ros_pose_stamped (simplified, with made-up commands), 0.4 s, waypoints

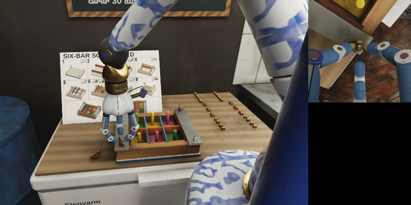R 324 338 964, 0 0 -100, -100 -6 0, 27, tips 0 -22 147, 18 11 147, -18 11 147. Base. Camera -184 301 1336, 88 -11 -46, -12 -99 1
pose: {position: {x: 0.3242, y: 0.3383, z: 0.9636}, orientation: {x: -0.728, y: 0.686, z: -0.001, w: 0.002}}
gripper: {position: 0.0267}
thumb: {thumb_x: 0.0000, thumb_y: -0.0216, thumb_z: 0.1469}
index: {index_x: 0.0181, index_y: 0.0110, index_z: 0.1467}
middle: {middle_x: -0.0184, middle_y: 0.0107, middle_z: 0.1466}
base: {forward: 0.0000, left: 0.0000, turn_left: 0.000}

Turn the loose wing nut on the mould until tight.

pose: {position: {x: 0.3236, y: 0.3383, z: 0.9601}, orientation: {x: -0.941, y: 0.338, z: 0.000, w: 0.001}}
gripper: {position: 0.0262}
index: {index_x: 0.0180, index_y: 0.0105, index_z: 0.1463}
middle: {middle_x: -0.0185, middle_y: 0.0107, middle_z: 0.1465}
base: {forward: 0.0001, left: 0.0001, turn_left: 0.000}
